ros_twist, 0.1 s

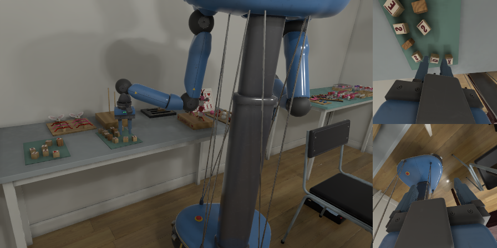R 219 -216 93, 0 0 -100, 0 -100 0, 94. L 57 558 56, 0 -1 -100, 21 -98 1, 32. Base. Camera -1075 376 512, 94 -10 -34, -8 -99 6

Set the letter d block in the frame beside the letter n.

right_twist: {linear: {x: 0.000, y: 0.000, z: 0.000}, angular: {x: 0.00, y: 0.00, z: 0.00}}
right_gripper: {position: 0.094}
left_twist: {linear: {x: 0.000, y: -0.001, z: -0.070}, angular: {x: 0.00, y: 0.00, z: 0.00}}
left_gripper: {position: 0.032}
cmd_vel: {linear: {x: 0.000, y: 0.000}, angular: {z: 0.00}}
